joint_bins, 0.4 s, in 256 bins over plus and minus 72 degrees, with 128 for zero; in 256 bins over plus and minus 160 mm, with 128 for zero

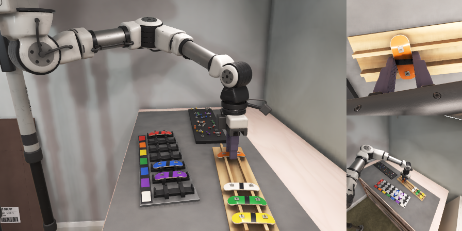R joints -34 99 108 96 83 72 -53, 760 -105 37, 0 0 -100, -10 -99 0, 27. Torso joints 609. Base. Camera 500 -749 375, 13 94 -31, 99 -15 -2

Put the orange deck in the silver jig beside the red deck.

127 130 126 130 126 130 128 50 128 128 128 128
